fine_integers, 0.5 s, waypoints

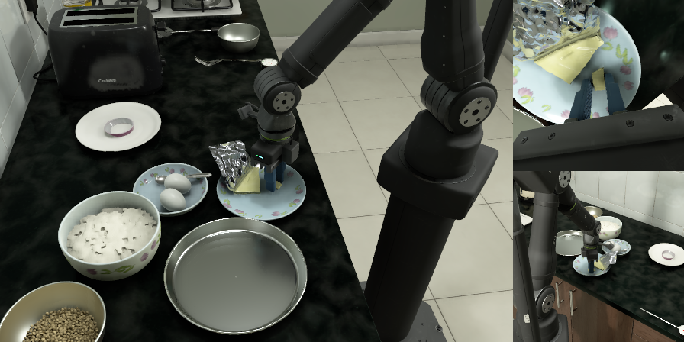R 339 -238 18, -2 1 -100, -100 -6 2, 22. Camera 976 180 714, -61 -44 -66, -60 80 1
33856,-23827,1756,22837,-21472,-297,2234

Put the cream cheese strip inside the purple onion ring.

33866,-23829,2691,22841,-21459,-269,1281
